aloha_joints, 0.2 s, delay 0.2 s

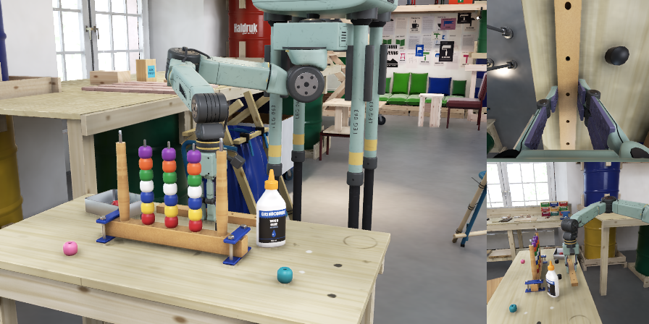R joints 63 99 -100 111 -85 77 -46, 685 -72 20, 0 0 -100, 100 4 0, 30. Torso joints 612. Camera 1731 499 414, -88 -41 -23, -42 91 0
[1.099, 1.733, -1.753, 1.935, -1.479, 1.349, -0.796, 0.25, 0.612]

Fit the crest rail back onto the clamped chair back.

[1.116, 1.795, -1.668, 1.936, -1.392, 1.407, -0.812, 0.00, 0.612]
